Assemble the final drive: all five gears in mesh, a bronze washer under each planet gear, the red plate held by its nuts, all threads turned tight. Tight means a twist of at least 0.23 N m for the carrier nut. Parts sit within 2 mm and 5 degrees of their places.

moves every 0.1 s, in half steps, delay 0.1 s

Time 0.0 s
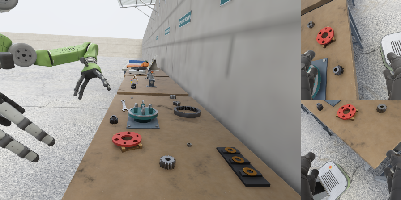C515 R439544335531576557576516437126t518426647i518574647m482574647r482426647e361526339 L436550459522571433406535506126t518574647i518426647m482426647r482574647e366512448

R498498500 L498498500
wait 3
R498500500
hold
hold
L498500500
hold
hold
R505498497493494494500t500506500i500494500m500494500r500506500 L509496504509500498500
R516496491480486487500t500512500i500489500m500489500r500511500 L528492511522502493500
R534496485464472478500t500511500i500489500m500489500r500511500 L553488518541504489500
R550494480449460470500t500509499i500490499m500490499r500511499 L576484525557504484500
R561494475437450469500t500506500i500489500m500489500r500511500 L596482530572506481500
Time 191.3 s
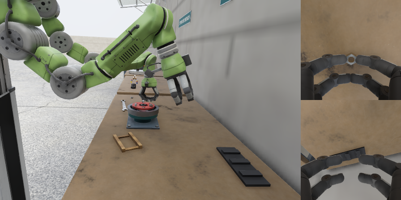C515 R531539388542591500518492598025t518479631i518521630m482520631r482480631e442527388 L503574521517598505403516518012t518514630i518486630m482494630r482506630e421522497

L473444410503488460500
L473444402498486473500
L477454401493486496500
L483468402488486518500
L487482411488486534500
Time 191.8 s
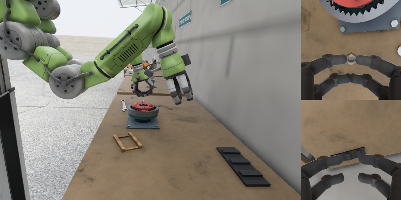C515 R531538388542591500519492598025t518479631i518521630m482520631r482480631e442527388 L497562498527596505404527506012t518514630i518486630m482494630r482506630e408528486

L489490422491488541500
L491492441492492537500
L493494459494494527500
L494496480496496516500
R496496501 L495496493
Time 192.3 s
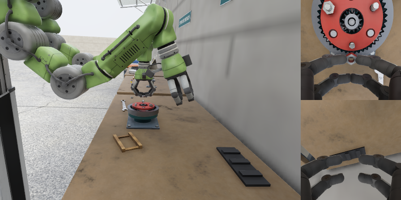C515 R531539388542591500518492598025t518479631i518521630m482520631r482480631e442527388 L495561484500600500400500498012t518514630i518486630m482494630r482506630e420519483

hold
hold
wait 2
L498500502
L497500503
hold
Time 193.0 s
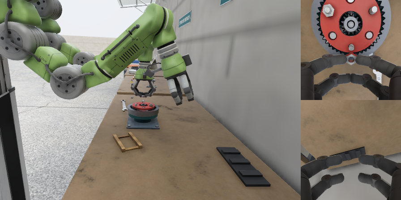C515 R531538388542591500518492598025t518479631i518521630m482520631r482480631e442527388 L495561484500600500400500498012t518514630i518486630m482494630r482506630e420519483

hold
hold
L496500499500496500500
L495500497500486500500
L495502495500480500500
L495502495500478500500
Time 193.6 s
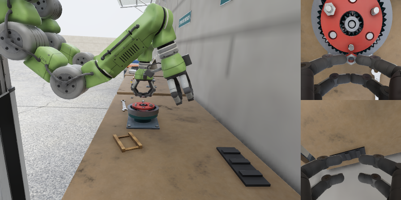C515 R531538388542591500518492598025t518479631i518521630m482520631r482480631e442527388 L494561483500600500401500490012t518514630i518486630m482494630r482506630e420520483

L493502494500478500500
L494502492500478500500
L494502492500478500500
L495500495500478500500
L495502497500480500500
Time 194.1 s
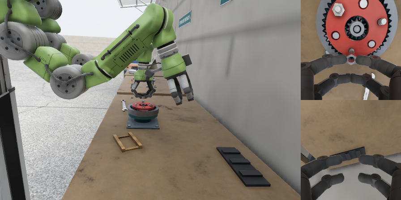C515 R531538388542591500518492598025t518479631i518521630m482520631r482480631e442527388 L493562481499600500405499470012t518514630i518486630m482494630r482506630e419521482

L495502495500480498500
L495502495500480498500
L493502496500480500500
L495504497500484500500
L497506497498490500500
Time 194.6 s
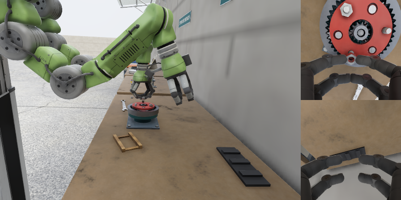C515 R531538388542591500518492598025t518479631i518521630m482520631r482480631e442527388 L493564480500600500412500453012t518514630i518486630m482494630r482506630e418523481

L497506497
L496508501500498500500
L498510502
L498510500
L498508500
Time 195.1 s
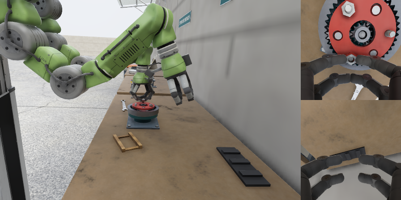C515 R531538388542591500518492598025t518479631i518521630m482520631r482480631e442527388 L493566480500600500413500451012t518514630i518486630m482494630r482506630e418524481

hold
hold
L503500503502548500500t500495498i500509497m500507497r500493497
L511500505504596501500t500493496i500513494m500511494r500490494
Re502502500 L516500502504618501500t500492496i500513493m500511493r500489493e513476499
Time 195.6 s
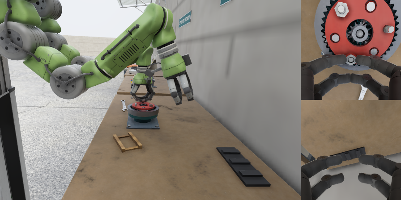C515 R531538388542591500518492598025t518479631i518521630m482520631r482480631e442527388 L494566481500600501402500483012t518514630i518486630m482494630r482506630e419523481

L515500497504618499500i500514493m500512493r500488493
L514500493502618498500
L512500491502618498500
L511500488503620497500
L507500485503618495500
